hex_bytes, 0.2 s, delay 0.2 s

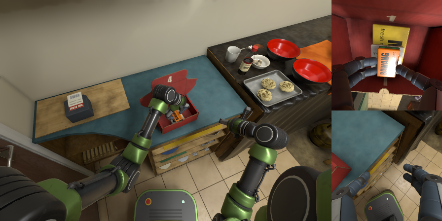R 313 645 330, 21 85 49, 92 0 -39, 73, tips 0 -46 146, 12 44 147, -12 44 146. L 57 728 435, 0 100 0, 90 0 43, 35, tips 0 26 129, 12 -26 130, -12 -26 131. Base. Head 0 57. Camera 778, 0 84 54, 100 0 0

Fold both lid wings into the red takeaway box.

8008008008008008006A88008008008008008008008008007F97D66D180F826802990800800800800800800800800800800800800800800
